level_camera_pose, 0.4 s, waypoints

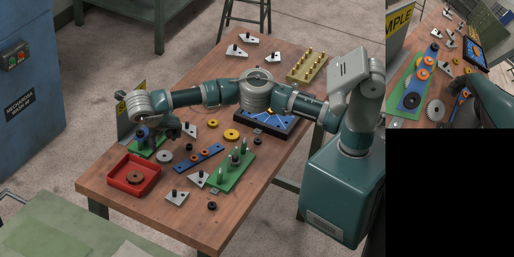R -48 1274 1433, 0 100 -2, 69 1 73, 58, tips 15 10 125, 24 84 125, 7 84 126, -10 41 65, -21 39 59. Base. Camera 1347, 2 65 76, 100 -3 0
R488818608500600498569501573058t500500500i500500500m500500500r500500500l500500500 B500500500

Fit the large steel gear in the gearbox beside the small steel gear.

R489830608500600498572501569058i500499500m500499500
